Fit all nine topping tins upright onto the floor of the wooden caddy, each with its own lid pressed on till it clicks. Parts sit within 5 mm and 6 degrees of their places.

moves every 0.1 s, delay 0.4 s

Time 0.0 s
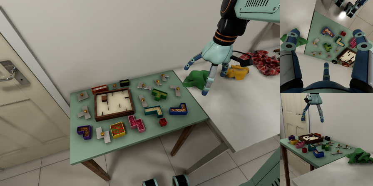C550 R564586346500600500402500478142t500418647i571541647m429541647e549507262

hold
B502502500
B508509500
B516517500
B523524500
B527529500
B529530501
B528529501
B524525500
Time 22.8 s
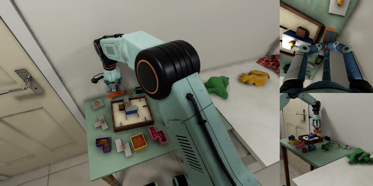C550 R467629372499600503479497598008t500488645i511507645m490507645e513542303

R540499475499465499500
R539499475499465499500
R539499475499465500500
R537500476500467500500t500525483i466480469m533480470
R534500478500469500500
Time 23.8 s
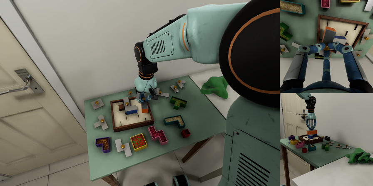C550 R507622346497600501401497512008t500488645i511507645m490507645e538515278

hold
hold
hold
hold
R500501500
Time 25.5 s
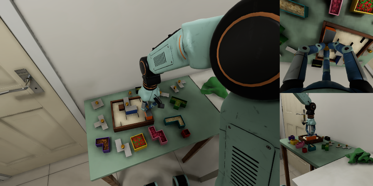C550 R510635344498600500400498503008t500488645i511507645m490506645e537517282

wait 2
Rt500514493i481488487m519489488
R500501500t500501500i499500500m501500500
R500500500t500498500i502501500m498501500
R500500500t500496500i503502500m497502500
R500497500t500494500i505503500m495503500
R500493500t500492500i506503500m494503500
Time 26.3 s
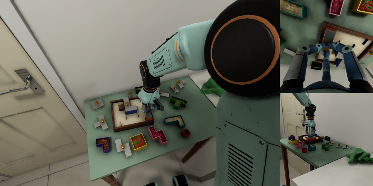C550 R510638344498600500400498503009t500488645i511507646m490507646e536518284

R501487501t500496501
R504484504500501499500t500498501m497501501
R513489514500503499500i501500501
R523495524500505500500
R533499535500507500500
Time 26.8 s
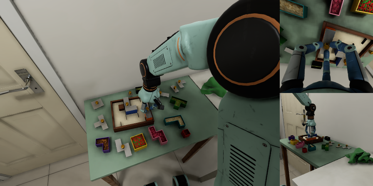C550 R510635344498600500400498503024t500480645i517510646m483510646e537517283

R539500543500509499500
R543500546500509499500
R544500546500509499500
R543501546501510499500
R543502546501510499500
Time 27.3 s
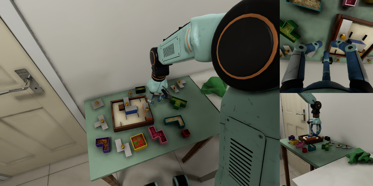C550 R522631357498600500401498511027t500479646i519511647m481511647e539518286

R541507544501509499500
R538514541501508499500
R528521530501506499500
R518524520501504499500
R509518510
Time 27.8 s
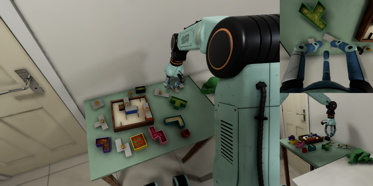C550 R546632382499600500404499529027t500479646i519511647m481511647e546529302

R502510503501501499500
R500505500
hold
hold
hold
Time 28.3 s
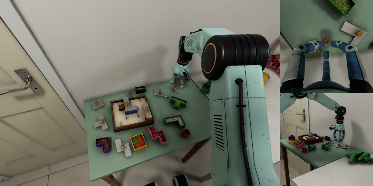C550 R557641394500600500407500537027t500479646i519511647m481511647e552543314

hold
R499505500
R499510500
R500514500
R500515500
R500511500
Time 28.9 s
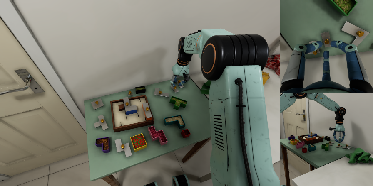C550 R557643394501600500407500537027t500479646i519511647m481511647e552543314

R500507500
R500504500
hold
hold
hold
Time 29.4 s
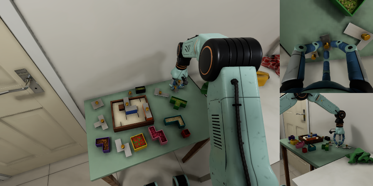C550 R557649394501600500407500537027t500479646i519511647m481511647e552546316

Rt500505500i495497500m505497500
R500501500
Rt500505500i495497500m505497500
R500502500t500505500i495497499m505497499
Rt500505500i495497499m505497499
Rt500505500i495497500m505497500
R499497499500499500500t500505497i492495496m508495496
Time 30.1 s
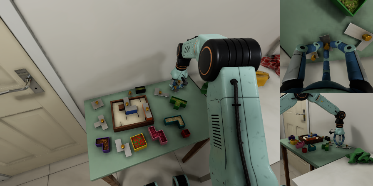C550 R557650394501600500407500537020t500482646i516509647m484509647e552547317

R496492499500497500500t500517489i478487484m522487484
R487481499500491500500t500527481i467481470m533481470
R476473498501484500500t500529480i466480468m534481468
R463475496501474500500i466481469
R454483495500467500500
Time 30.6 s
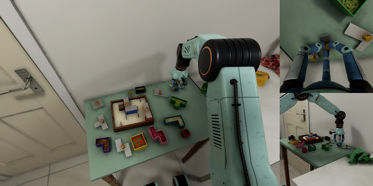C550 R557650393501600500407500537012t500486647i512507648m488507648e552546317

R450492496501465500500
R450498496501464500500
R450500495501463500500
R449500495501464500500
R450500496501465500500
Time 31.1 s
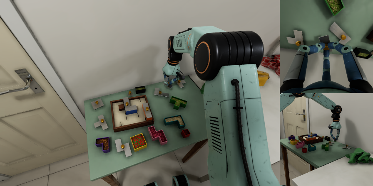C550 R541639392501600501400501499008t500488645i510506646m490506646e545541312

R454500496501467500500
R464501497501474500500
R476503498501483500500
R488504498500491500500
R496503499
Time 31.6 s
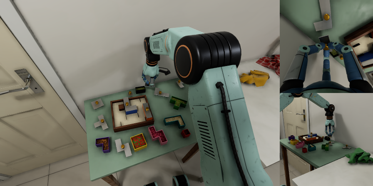C550 R513638390500600503423502436008t500488645i510506646m490506646e533541310

hold
hold
hold
hold
hold
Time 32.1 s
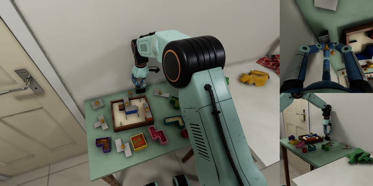C550 R501640389500600504445503416008t500488645i510506646m490506646e528543310

R500502501500500501500i467480469m533480470
R500503501500500502500
R500504500
R500505500
R500506500
R500507500
R500507500
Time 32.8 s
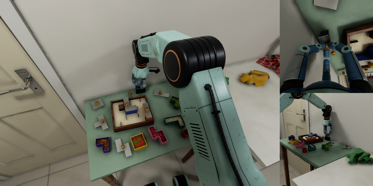C550 R501641389498600504445502416008t500488645i510506646m490506646e528543311

R500506500
R500507499
R500509499
hold
hold
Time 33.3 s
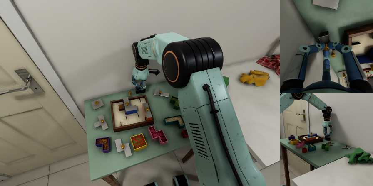C550 R501644389498600504445502416008t500487645i510506646m490506646e528545312

R500504500
R500499499499501500500
R500488497499504500500
R501474495500509500500
R502465489500518500500
R503464484499528500500
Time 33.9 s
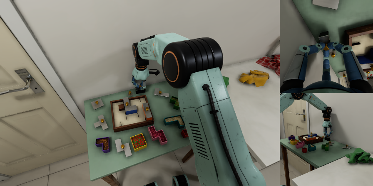C550 R501644389498600504445502416008t500487646i510506645m490506646e528545312

R503467481499534499500
R503471480499537499500
R503480479499538500500
R503489478499539500500
R503496479500539500500i468480470m533480469
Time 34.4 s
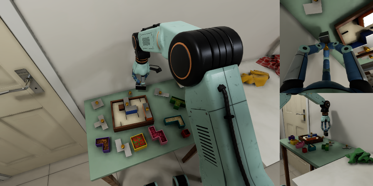C550 R502629383499600504420502440008t500487645i510506645m490506646e530536305

R503499479500538499500
R503500480500537500500
R503500481500535500500
R502501486500526500500
R501503491500516500500
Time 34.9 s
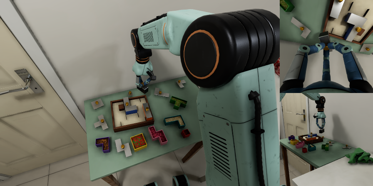C550 R504621372502600504400501508008t500487646i510506645m490506646e532526295

R501503496499508500500
R500503499
R500502500
hold
hold
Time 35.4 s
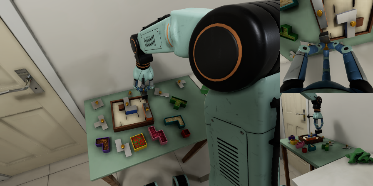C550 R505622364503600503416501554008t500487646i510506645m490506646e533522289

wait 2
R501501500
R501503500499500502500
R501509500
R500514500
R499516500
R500517499i469480471
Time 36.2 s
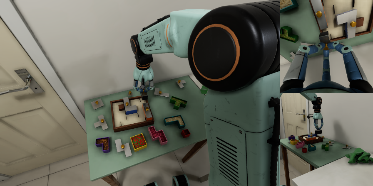C550 R505623364503600503416501555008t500487646i510506645m490506646e533522290

R500517500
R500515500
R500513500
R500510500
R500508500
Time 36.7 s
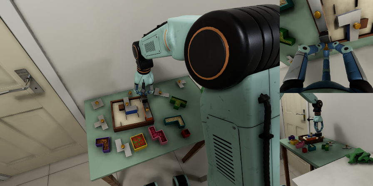C550 R505630364502600502416500555008t500487646i510506645m490506646e533524293

R500506500
R500503500
R500501500
hold
hold
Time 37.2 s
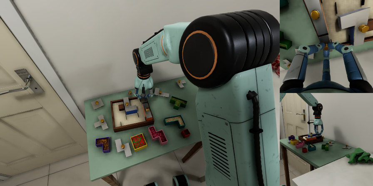C550 R505637364501600502416500555008t500487646i510506645m490506646e532526295

Rt500515492i482488488m518488487
R500500500t500501500i499500500m501500500
Rt500498500i502501500m498501500
R500499500t500496500i503502500m497502500
R500497500t500494500i506503500m494503500
R500493500t500493500i506504500m493504500
R501487501500499500500t500496500i505503500m495503500
R504484503500497500500
R513489509500493500500
R524496517500488500500
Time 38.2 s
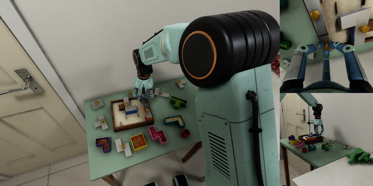C550 R505637364501600502416500555017t500483646i514508646m486508646e532526295

R535499526500482500500
R543500531499477500500i500500501
R547500534499475499500
R547500535500474499500
R546500534500475500500
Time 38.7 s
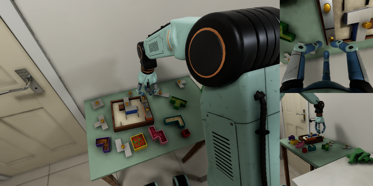C550 R513631369501600502409500542027t500479646i519511646m481511646e536526297

R547501534500475500500
R548501534500475500500
R547502534500475500500
R545508533501476500500
R541515530501477500500
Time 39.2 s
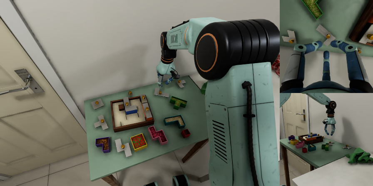C550 R536631386501600501400501501027t500479646i519511647m481511646e543534306

R531521523501483499500
R519524515501489499500
R509518507
R503510502
R500504500500500500500
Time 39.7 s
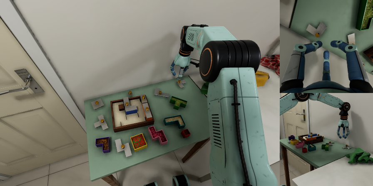C550 R561634403500600500410500456027t500479646i519511647m481511646e554550319

hold
hold
hold
hold
R499505500
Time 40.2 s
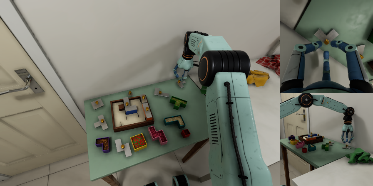C550 R567642407500600500415501447027t500479646i519511647m481511646e557559323

R499510500
R499514501
R500515500
R500512500
R500508500
hold
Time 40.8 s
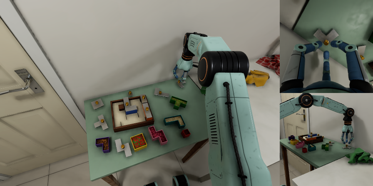C550 R566645407500600500415501447027t500479646i519511647m481511646e557560324

hold
hold
R500501500t500504501i495497500m503498501
hold
R500501500t500504500i495497499m504498500
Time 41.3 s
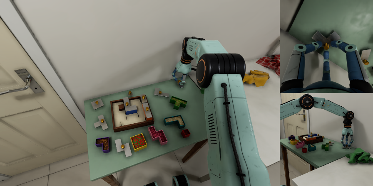C550 R566650407500600500415501447027t500479646i519511647m481511646e557562325

R500501500t500506500i495497500m505497500
R500502500t500506500i495497500m505497500
R500501500t500505500m505497500
R499497499t500501499i498499499m502499499
R497493497500501500500t500512493i484491490m515491490
R490482491500505500500t500523486i471483477m528484478
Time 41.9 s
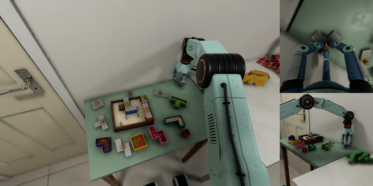C550 R566650407500600500415501447017t500484647i514508647m485509647e557562325

R482471482500509500500t500530479i464479466m536479467
R470466471500514500500i465480468m535480469
R461465463500518500500t500528480
R457469459499520500500t500528481
R456476457499520500500
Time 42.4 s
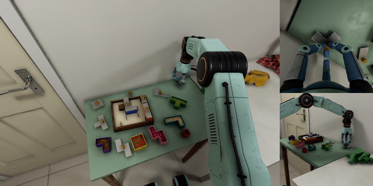C550 R564647405500600500413500450009t500488646i511506646m488507646e556558323

R455486457499521500500
R456494457499521501500
R455498457499521501500
R455500457499521500500
R455500458499521500500
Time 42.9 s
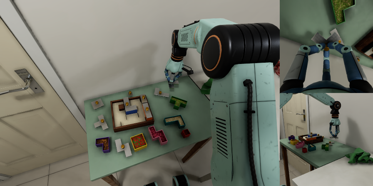C550 R544630386501600501402501481008t500489645i510506646m488507646e546533305

R456500458499521501500
R456500458499521501500
R455500458499521501500
R455500458499521501500
R455500457499521500500
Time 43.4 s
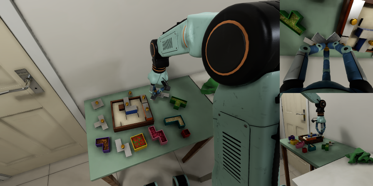C550 R519629363501600501402500521008t500489645i510506646m488507646e538521290

R455500457499521500500
R455501458500521501500
R455501458500521501500
R456502458499521501500
R457508460499520501500
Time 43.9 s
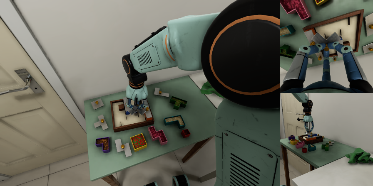C550 R495629340500600501418500557008t500489645i510506646m488507646e533516279

R460514463499518501500
R470521472499514501500
R480524482499509501500
R490519492
R497511498500501501500
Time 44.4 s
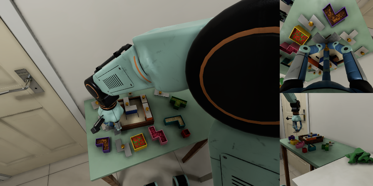C550 R470630317500600501447499585008t500489645i510506646m488507646e525515274

R500505500
hold
hold
hold
hold
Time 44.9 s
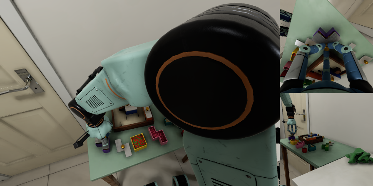C550 R461640308500600501460499592008t500489645i510506646m488507646e517519275

R500501499501501501500
R499502498502501502500
R499503498
R500505500501500500500
R500507501t500527482i465480467m535479468
R500507500
R501506500
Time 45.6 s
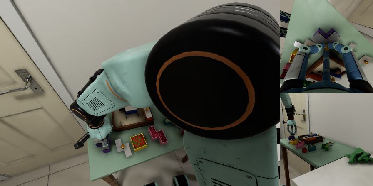C550 R460641307498600502461497592008t500489645i510506646m488507646e517519275

R500506500
R500507500
R500508500
R500508500
Rt500528481i466480469m535480469
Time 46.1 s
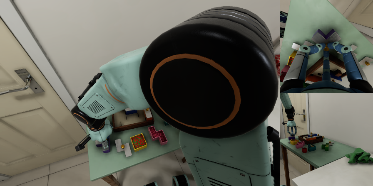C550 R460644307498600503461496592008t500489645i510506646m488507646e516520276

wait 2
R500504500
R500498501500499500500
R501485505500495500500
R501471511500490500500
R502463522500480500500
R503463532500470499500
